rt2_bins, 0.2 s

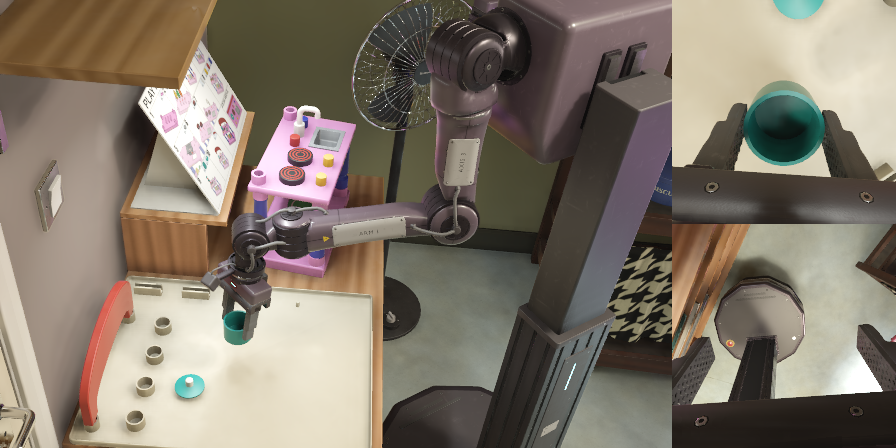R 410 -170 1220, 0 0 -100, 0 -100 0, 110. L 194 572 882, -2 15 -99, 98 17 0, 55. Base. Camera -754 1027 1995, 64 -45 -63, -53 -85 7

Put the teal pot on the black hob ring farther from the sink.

0 128 128 128 128 128 128 0 150 106 152 128 128 116 135 128 128 128
